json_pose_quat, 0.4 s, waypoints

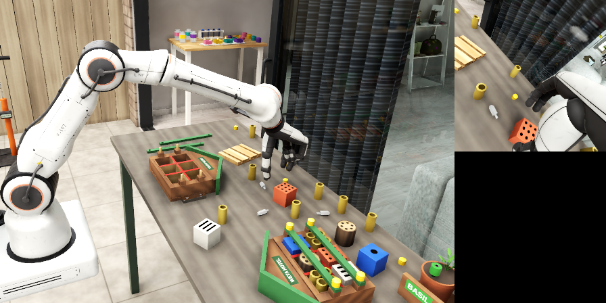R 759 -65 113, 0 1 -100, 94 33 0, 77, tips 21 17 177, 33 116 178, 9 115 178, -14 57 93, -30 56 84. Base. Camera 86 -987 720, 42 79 -44, 89 -45 4
{"arm": {"position": [0.759, -0.065, 0.113], "rotation": [0.006, -0.580, -0.815, -0.004], "gripper": 0.077, "thumb": [0.021, 0.017, 0.177], "index": [0.033, 0.116, 0.178], "middle": [0.009, 0.115, 0.178], "ring": [-0.014, 0.057, 0.093], "little": [-0.030, 0.056, 0.084]}, "base": [0.000, 0.000, 0.000]}

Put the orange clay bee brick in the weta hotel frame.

{"arm": {"position": [0.782, -0.093, 0.091], "rotation": [-0.001, -0.601, -0.799, -0.001], "gripper": 0.078, "thumb": [0.022, 0.017, 0.177], "index": [0.033, 0.115, 0.178]}}
